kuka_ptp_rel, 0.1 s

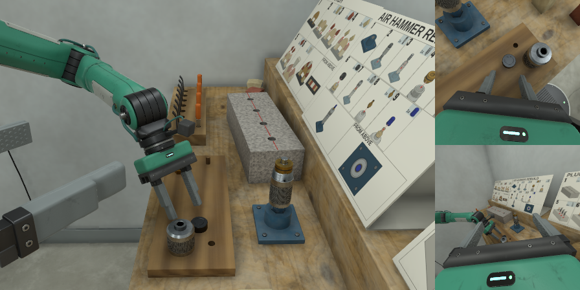R joints 15 21 4 143 -111 69 -11, 470 -142 352, 58 81 -7, 81 -59 0, 110. L joints 42 53 -61 117 -124 59 10, 545 176 47, 36 -41 -84, -74 -67 0, 52. Torso joints 692. Base. Camera 587 -391 498, 4 88 -48, 100 -3 1

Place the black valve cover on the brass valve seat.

L: PTP_REL {A1 0.48, A2 -0.30, A3 -0.24, A4 -0.77, A5 1.43, A6 -0.15, A7 -2.15}
